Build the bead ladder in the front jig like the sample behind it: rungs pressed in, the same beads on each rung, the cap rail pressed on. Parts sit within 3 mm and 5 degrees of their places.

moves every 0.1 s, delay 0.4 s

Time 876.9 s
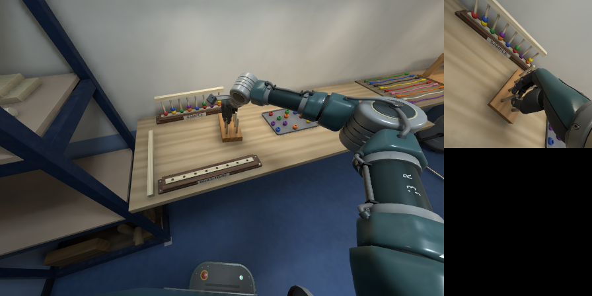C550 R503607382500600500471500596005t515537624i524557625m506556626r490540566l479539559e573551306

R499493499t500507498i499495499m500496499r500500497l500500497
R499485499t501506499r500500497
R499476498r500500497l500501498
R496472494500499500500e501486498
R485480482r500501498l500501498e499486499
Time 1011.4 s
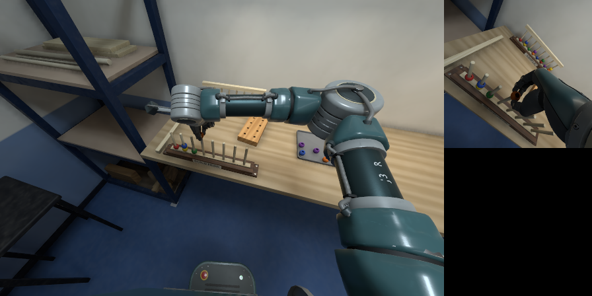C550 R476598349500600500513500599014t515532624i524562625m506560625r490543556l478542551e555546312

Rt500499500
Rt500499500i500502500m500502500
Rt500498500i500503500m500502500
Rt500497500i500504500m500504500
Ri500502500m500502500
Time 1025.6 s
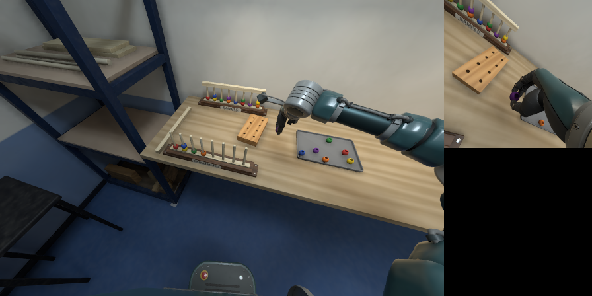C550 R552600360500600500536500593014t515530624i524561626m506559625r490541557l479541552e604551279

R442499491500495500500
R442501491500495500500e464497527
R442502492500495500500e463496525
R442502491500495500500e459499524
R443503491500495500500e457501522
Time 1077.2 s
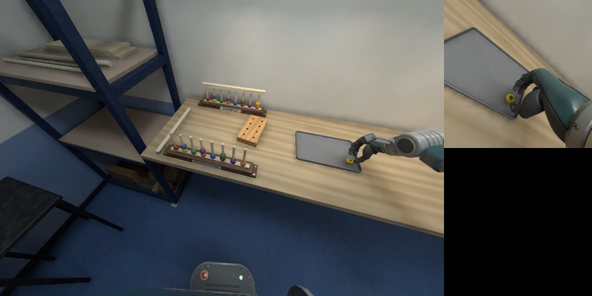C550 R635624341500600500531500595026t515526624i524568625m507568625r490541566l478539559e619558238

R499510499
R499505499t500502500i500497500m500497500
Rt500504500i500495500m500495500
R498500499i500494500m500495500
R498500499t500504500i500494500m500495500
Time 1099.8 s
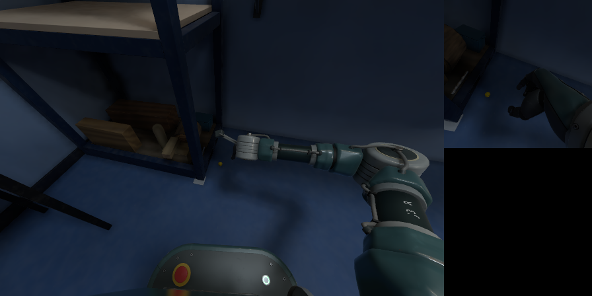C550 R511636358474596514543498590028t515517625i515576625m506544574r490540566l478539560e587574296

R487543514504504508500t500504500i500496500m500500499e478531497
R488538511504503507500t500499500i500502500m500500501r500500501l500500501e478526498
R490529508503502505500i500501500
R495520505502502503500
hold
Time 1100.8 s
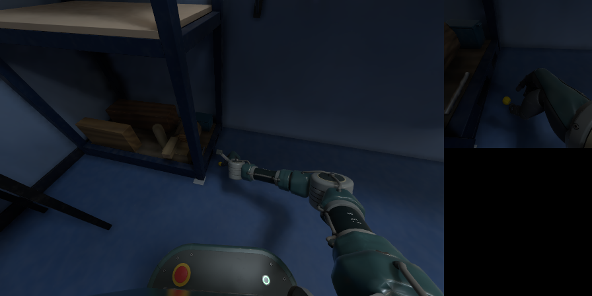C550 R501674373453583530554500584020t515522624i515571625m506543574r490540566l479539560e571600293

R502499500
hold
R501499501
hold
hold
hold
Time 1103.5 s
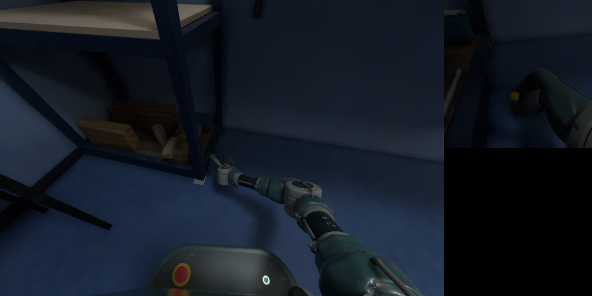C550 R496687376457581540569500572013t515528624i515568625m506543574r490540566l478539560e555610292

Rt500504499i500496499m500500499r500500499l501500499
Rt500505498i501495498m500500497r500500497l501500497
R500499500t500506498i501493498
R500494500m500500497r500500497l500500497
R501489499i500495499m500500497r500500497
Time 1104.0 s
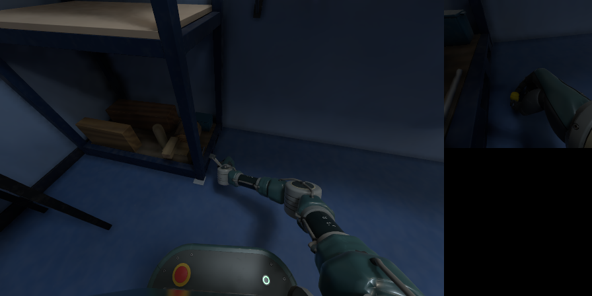C550 R495687376457581540569500572008t515531625i515565626m506543574r490540566l478539560e555610292

R507489495497498496500m500500497l500501498
R514492490494496493500m500500497r500501498l500501498e517487505
R522493485491495489500
R525493482490494487500
R527494480489493486500i501494499m500501499r500501499
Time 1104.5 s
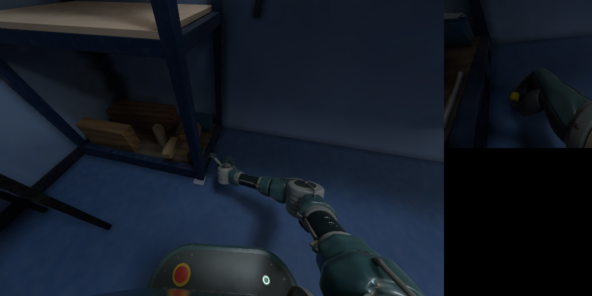C550 R496684375458581540569500573007t515532624i515564625m506544569r490540561l479539556e556609293

R527495481490494486500
R522497484490494485500e510485506
R515498488491495484500e500487509
R513499490491495484500e495490509
R513501490492495484500e495492507
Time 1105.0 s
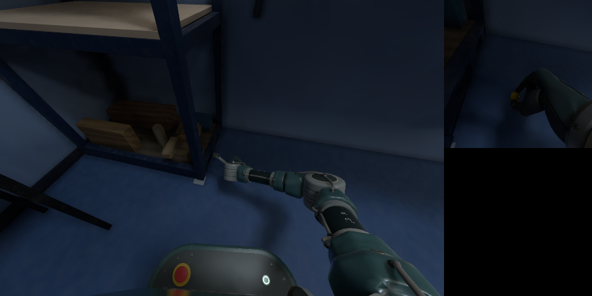C550 R508681366473594521561499579007t515532624i515564625m507544567r490541560l478540554e567602294

R514501490492495484500
R514502489492495484500
R514501489492495484500
R515502488492495484500
R515502488492495484500
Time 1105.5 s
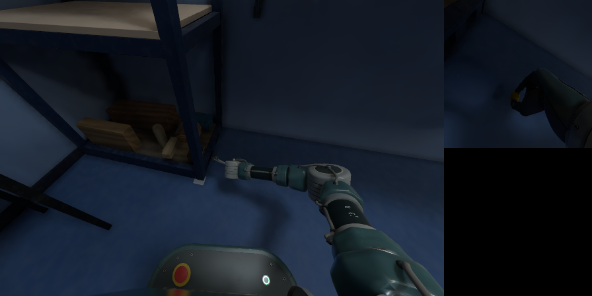C550 R518681359499600504552497585007t515532624i515564625m507545566r490541559l478540554e569596297

R515502488492495484500
R514502489492495484500e490497506
R515502489492496484500
R514502489492496484500
R513502489493496486500
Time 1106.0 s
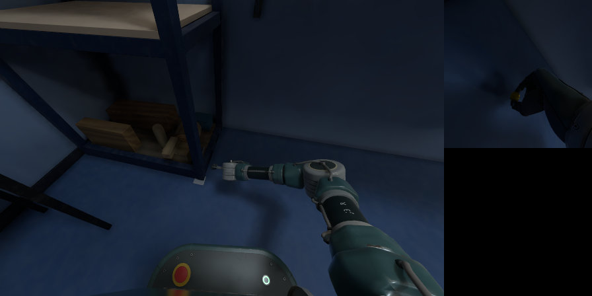C550 R527682352527596491543497590007t515532624i515564625m507545566r490541559l478540554e566594300

R509502492495497489500
R506501495496498493500
R503500497498499496500
hold
hold
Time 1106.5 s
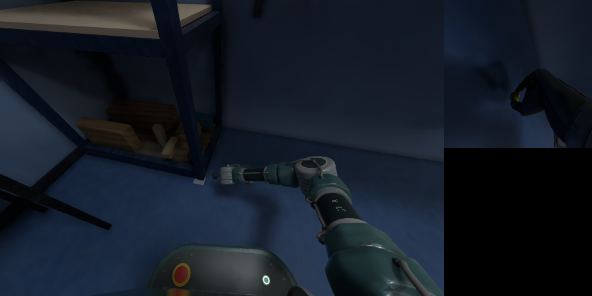C550 R535683346552583481535499594007t515532624i515564625m507545566r490541559l478540554e562593302

hold
R499502500499500499500
R499504500499500497500
R499504500499500496500
R499504500499500497500
R499504500499500497500
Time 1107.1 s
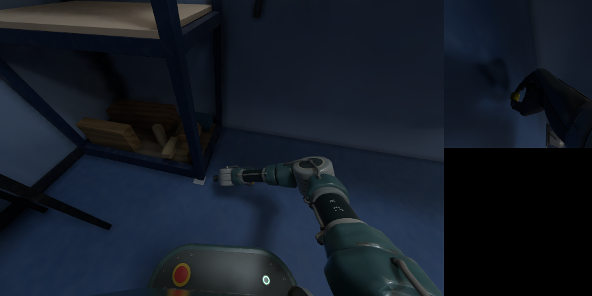C550 R536683345557580480534500594007t515532624i515564625m507545566r490541559l478540554e560594302

R499504500499500497500
R499503500499500496500
R499503500t501504499i501495499
R499502500500500498500t500501500i500498500
Rt500499500i500501500
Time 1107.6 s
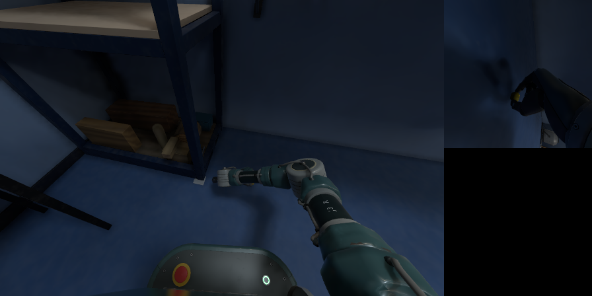C550 R536685345561576478534500594007t515532624i515564625m507545566r490541559l478540554e556596302

Rt500499500i500501500
Rt500498500i500502500
Rt500498500i500503500
Rt500494500i500505500m500500501r500500501l500500501
Ri500503500m500499503r500500502l500500502
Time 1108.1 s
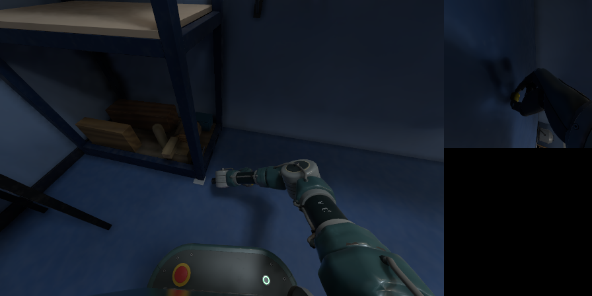C550 R536686345564573477534500594009t515531624i515565626m507545566r490541559l478540554e553598302

Rt500496500m500499505r500500503
Rt500498500m500500505r500500503l500500502
Rm500499503
Rm500500502r500500502l500500502
R500498500m500500502r500500502
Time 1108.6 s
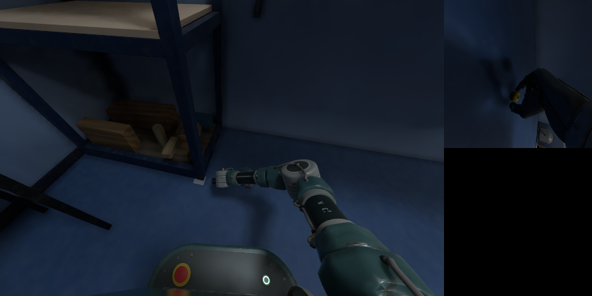C550 R536686345564573477534500594017t515525624i515570626m507544568r490541561l478540555e553598302

R500489500500499502500
R501480499501499505500r500499501l500500501e518484504
R502481499503498510500r500499501
R503489499504496515500l501499501
R503494499504496517500l501499501
R503495499504496518500
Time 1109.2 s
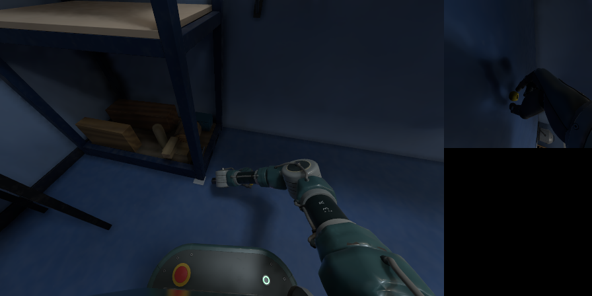C550 R536685345563574477533500594018t515524624i515570626m507543574r490541565l478540558e555597302

R503495499504496518500
R503495499504496518500e534489485
R503495498504496518500e533490483
R504496498505496518500e532492481
R503497498505496517500
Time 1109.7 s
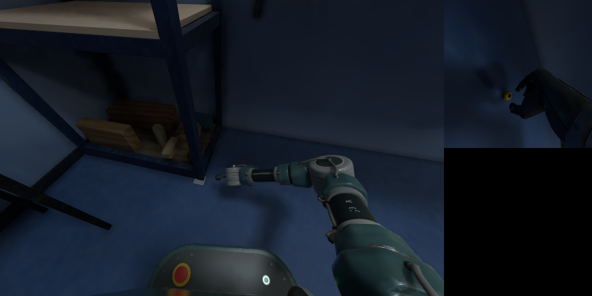C550 R536680345543589486528502596018t515524624i515570626m507543574r490540566l479539559e571589299

R503496499504496516500
R502496499503497513500
R502498499502498509500
R500499499
hold
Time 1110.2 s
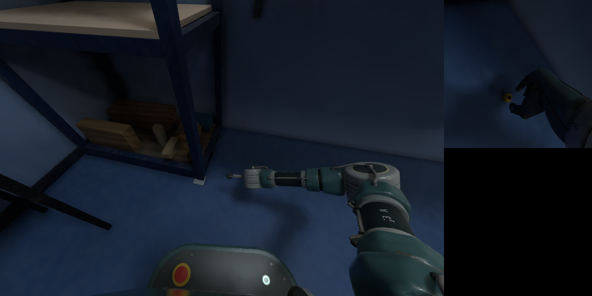C550 R536677344511599497519501598018t515524624i515570626m507543574r490540566l479539559e590585288

hold
R500500500500500500500
hold
hold
R500499500t500496501i500506501m499500505
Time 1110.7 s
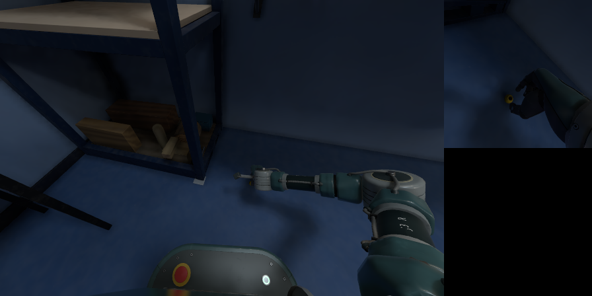C550 R536677344500600500517500599018t515524624i515570626m507543574r490540566l479539559e594584285

Rt500485502i501517502m498505523
Rt500473501i503525501m497528544
Rt501470498i507527498m501552543
Rt501479497i505518497m502555525
Ri505509497m501533505
Rm501516500
Ri501501500
Rt499502500i500493501m500495500
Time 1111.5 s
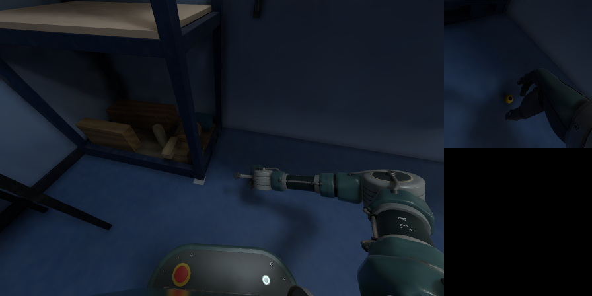C550 R536677344500600500517500599070t515498626i519597627m505570619r490540566l479539559e594584285

Rt499508501i500486501m500489499
Rt500513501i500486501m500489500
Rt500515501i500488500m500488500
Rt500513500i500488500m500487500
Rt500513500i500489500m500488500
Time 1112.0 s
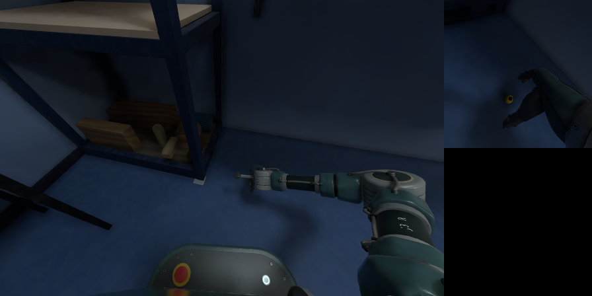C550 R536677344500600500517500599096t515489623i524604625m507604626r490540566l479539559e594584285

Rt500512500i500488500m500488500
Rt500511500i500488500m500488500
Rt500510500i500490500m500488500
Rt500509500m500495500
Rt500503500m500496500
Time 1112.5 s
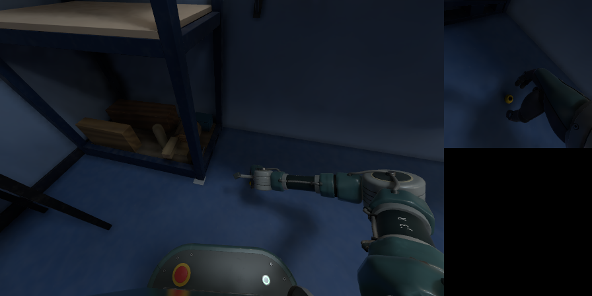C550 R536677344500600500517500599058t515509624i524582625m506583625r490540566l479539559e594584285

Rt500503500i500499500
Rt500502499i500498499
Rt501508498i500496499m500496499r500500498l500500498
R500501500t500502500i500499500m500499500r499500500l500499500
R501511501t500505499i500498500m500498499r500500499l500500499
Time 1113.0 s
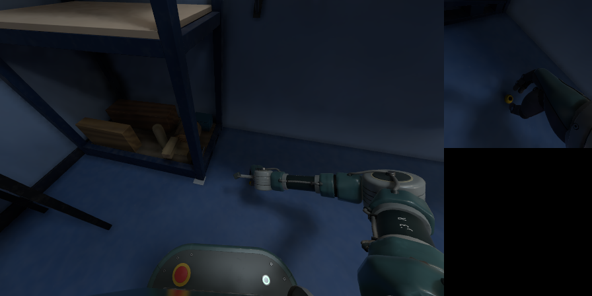C550 R536677344500600500517500599030t515523625i524568626m506569625r490540566l479539559e594584285

R501520502t499497501i500502501m500502501r500500501l500500501
R500521501r500500501
R500517501e493508502
R500511501i500501500
R500506500
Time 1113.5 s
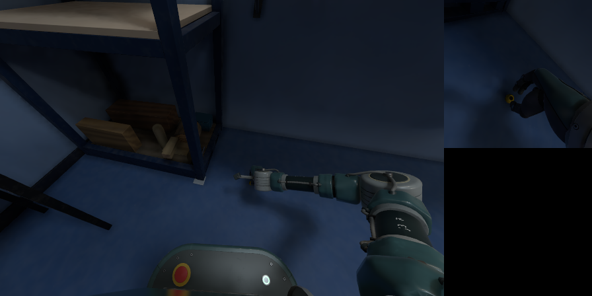C550 R537680345500600500517500599021t515529623i524565625m506566625r490540565l479539559e593585285

hold
hold
hold
Rt500505500i500494500m500494500
hold
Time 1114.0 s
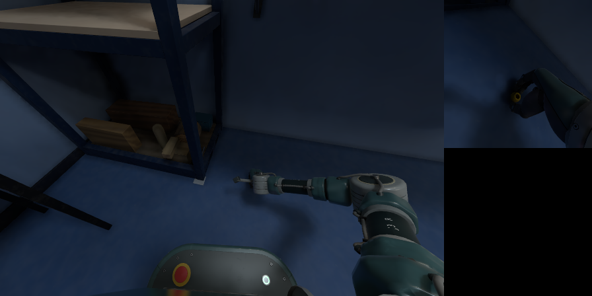C550 R537687345500600500517500599027t515526624i524568626m506568626r490540566l479539559e590590286

Rt500505500i500494500m500494500
Rt500504500i500494500m500494500
Rt500499500i500496500m500498500
Rt501506498i499497498m500497498
Rt501512496i499496498m500496497r500500497l501500498
Rt502517495i499495498m499494497
Rt502515496i499494498r500500497l501500497
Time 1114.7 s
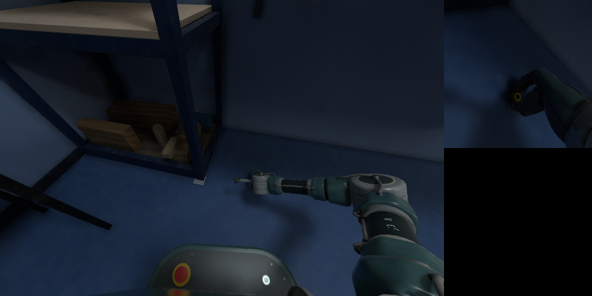C550 R537687345500600500517500599017t515530625i524561626m506562626r490540566l479539559e590590286

Rt501514496i499493497r500500497
Rm500493497r500500497l501500497
Ri498493498r500500497
hold
R500494500r500501497l500500498
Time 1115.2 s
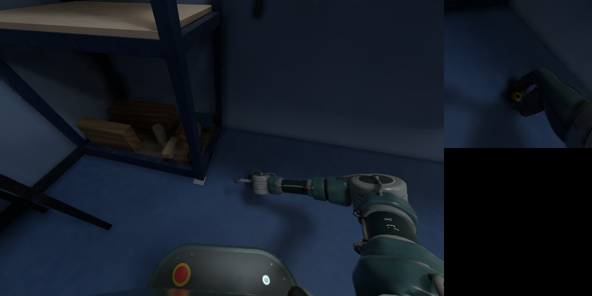C550 R537687345500600500517500599014t515532624i524561625m506561625r490540563l479539557e590590286

R500483500
R500471500
R500460499t500513496r499501499l500501499e512479499
R498452498e513473500
R495446497500499500500e513471499
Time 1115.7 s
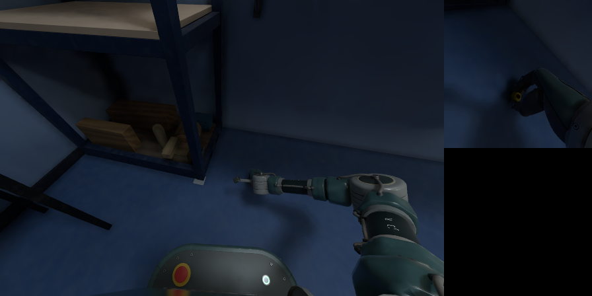C550 R537685345500600500517500599014t515532624i524561625m506561625r490540558l479539553e591588285

R492443496r500501499l500501499e511473499
R490442495500498500500e509473499
R488443494e506473501
R488443494499498499500r500501499l500501499
R487444493499498499500
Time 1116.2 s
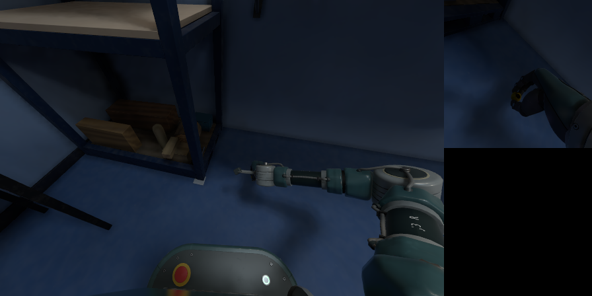C550 R536665344499600500516500599014t515532624i524560625m506561625r490541557l479540552e597578285

R487444493
R488444493500498500500e499473503
R487443494
R487444494500498500500
R488447494
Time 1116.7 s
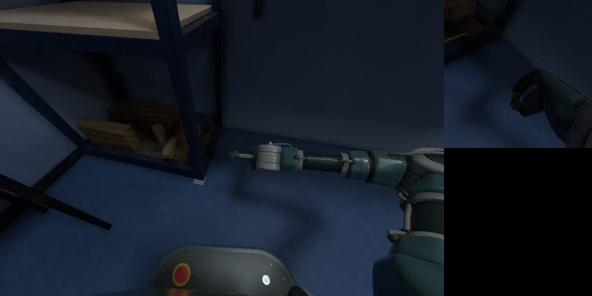C550 R530635342500600500513500599014t515532624i524560625m506561625r490543556l478542551e600564285

R490456495500499499500
R492468496500499499500e496482503
R495481497
R498492499
R499498500
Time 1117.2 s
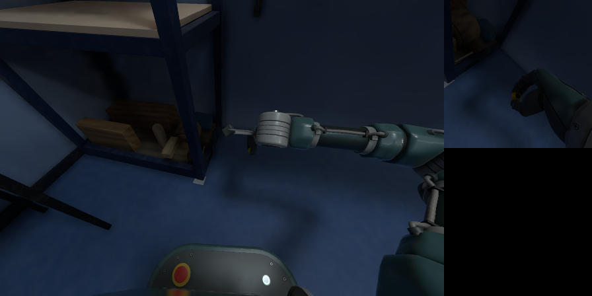C550 R523605338499600500511500599014t515532624i524560625m506561625r490543556l478542550e599550287

Rt499512497
hold
hold
hold
R499500499t501513496i499494498
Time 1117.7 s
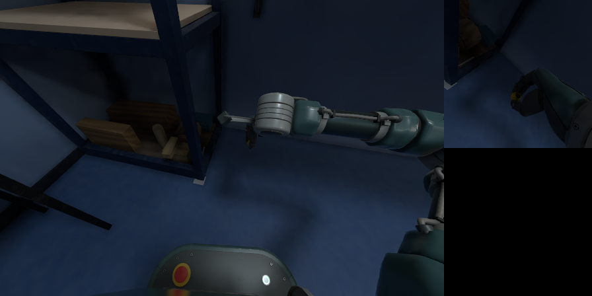C550 R521596338500600500510500600014t515532624i524560625m506561625r490543556l478542550e598546288

hold
R499500500
hold
hold
B500500499
B499499493
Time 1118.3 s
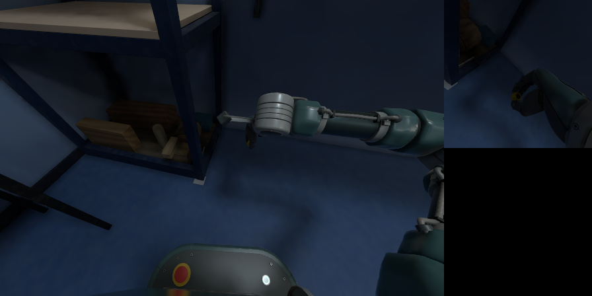C550 R521596337500600500510500600014t513531624i524560625m506561625r490543556l478542550e598546288

B497498483
B495497470
B494496457
B492495446
B491494437
Rt502513496 B489493431
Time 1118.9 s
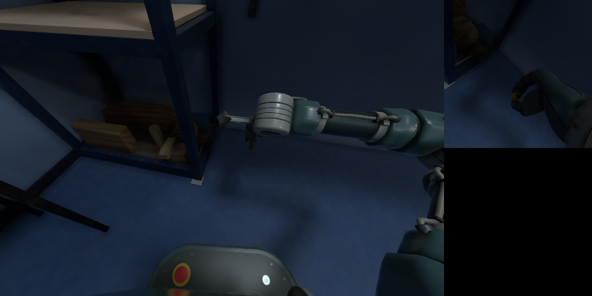C550 R521596338500600500510500600014t513531624i524560625m506561625r490543556l478542550e597546289

B489493425
B488493422
B488493421
B488492422
B489493425
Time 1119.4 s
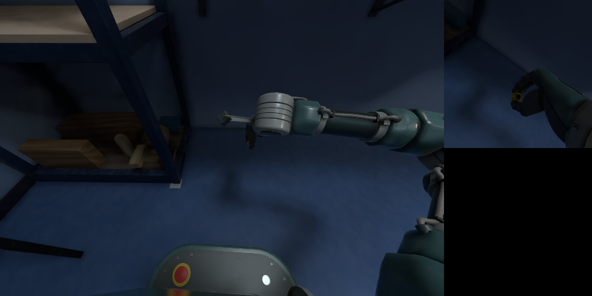C550 R521596338500600500510500600014t514532624i524560625m506561625r490543556l478542550e595546291

B489493431
B490494438
B492495447
B494496457
B496497469
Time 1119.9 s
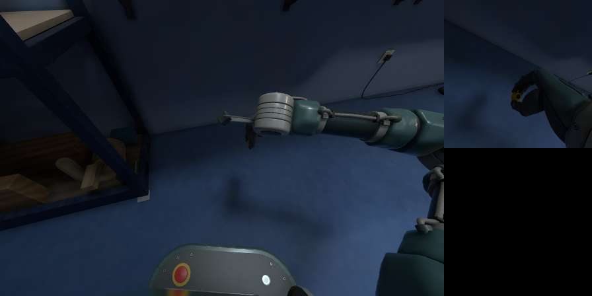C550 R521596338500600500510500600014t514532624i524560625m506561625r490543556l478542550e598546288

B497498482
hold
hold
hold
hold
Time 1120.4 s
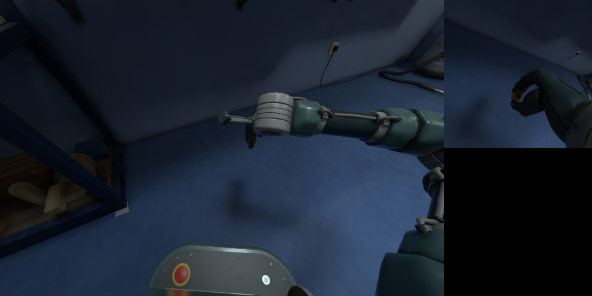C550 R521596338500600500510500600014t514532624i524560625m506561625r490543556l478542550e597546288

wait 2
R500497500
R500494500e501495499
R499491500e500491500
R499488499e500488500
R499485499e501485500
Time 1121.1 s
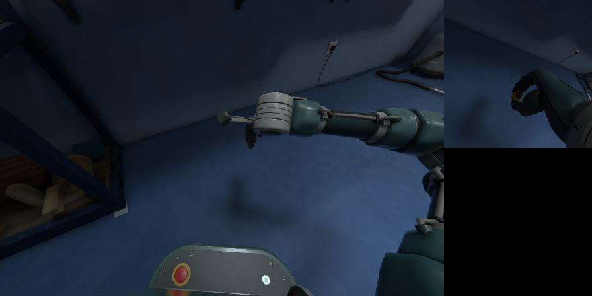C550 R521596338500600500510500600014t514532624i524560625m506561625r490543556l478542550e598546288

R500481499e501482500
R500478500e501479500
R500476500e500476499
R499473500e500477499
R499476499e501481499
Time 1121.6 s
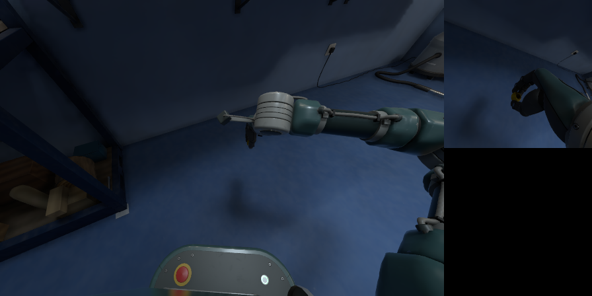C550 R521596338500600500510500600014t514532624i524560625m506561625r490543556l478542550e598545288

R499480500e501483500
R500480500e501480500
R500477500e501478499
R500478499e501480499
R499480499e500481500
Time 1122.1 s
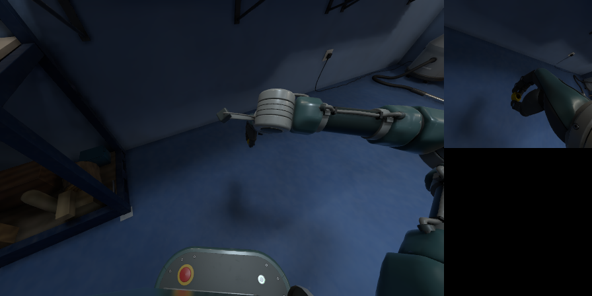C550 R521594338500600500510500600014t514532624i524560625m506561625r490543556l478542550e597545288

R499480499e500480500
R499480500e500480500
R500480500e501481499
R500480500e501481499
R499479499e500481500
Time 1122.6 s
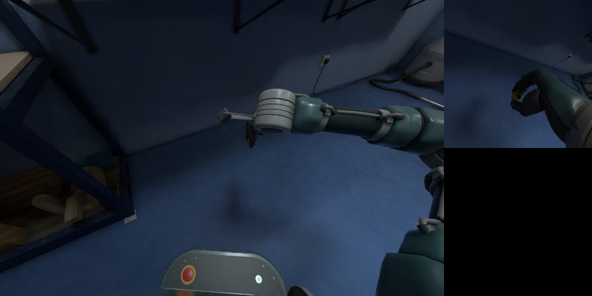C550 R521594338500600500510500600014t514532624i524560625m506561625r490543556l478542550e597545288

R499478499e500479500
R499478499e501478500
R500477500e501478499
R499478500e500480500
R499479500e500480500
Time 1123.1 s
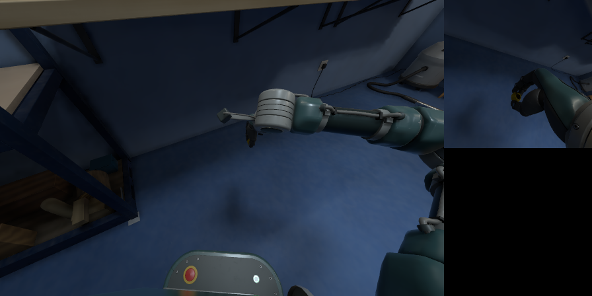C550 R521594338500600500510500600014t514532624i524560625m506561625r490543556l478542550e597545288

R499478499e501479499
R500481499e501481499
R500480499e501481499
R499479499e501480499
R499480499e501481499
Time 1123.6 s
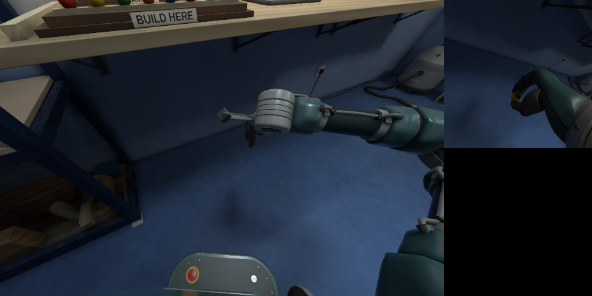C550 R521594338500600500510500600014t514532624i524560625m506561625r490543556l478542550e597545288

R499481500e501483500
R499479500e501480500
R499477499e501478499
R499480499e501481499
R500484499e501484499
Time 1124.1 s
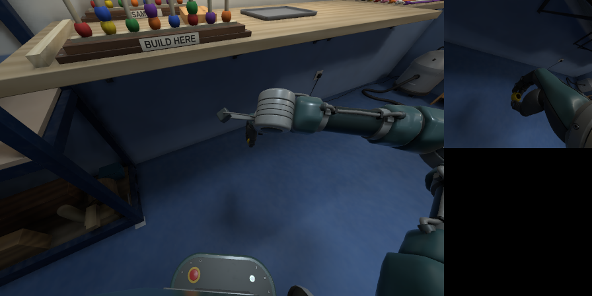C550 R521594337500600500510500600014t514532624i524560625m506561625r490543556l478542550e597544288

R500482500e501483499
R499482500e501483500
R499479499e500481500
R499478499e501478499
R499480499e501480499
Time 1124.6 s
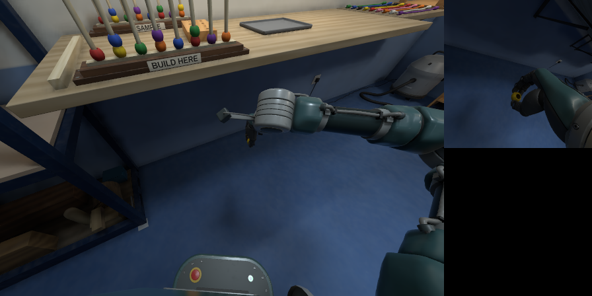C550 R521594337500600500510500600014t514532624i524560625m506561625r490543556l478542550e597545288

R499480500e500482500
R499479500e501481500
R499477499e501478499
R499480499e501480499
R499481499e501482499
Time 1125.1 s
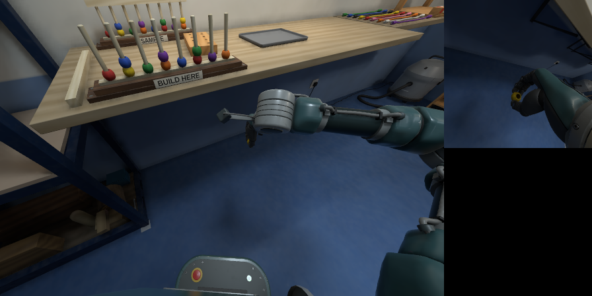C550 R521594337500600500510500600014t514532624i524560625m506561625r490543556l478542550e597545288

R500482499e501483499
R499482499e501482500
R499484499e501482500
R499488499e500487500
R499492499e501491499
